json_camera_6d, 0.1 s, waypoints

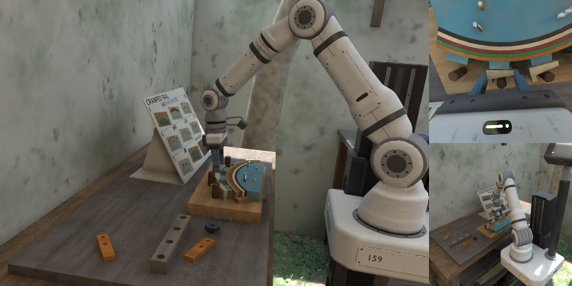R 14 82 1195, 6 97 22, -21 23 -95, 55. Base. Camera 457, 7 -97 -25
{"arm": {"position": [0.014, 0.082, 1.195], "rotation": [0.975, -0.013, -0.220, -0.211, 0.231, -0.950], "gripper": 0.055}, "base": [0.000, 0.000, 0.000]}

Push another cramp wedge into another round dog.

{"arm": {"position": [0.014, 0.082, 1.194], "rotation": [0.978, -0.012, -0.210, -0.202, 0.229, -0.952], "gripper": 0.070}, "base": [0.000, 0.000, 0.000]}
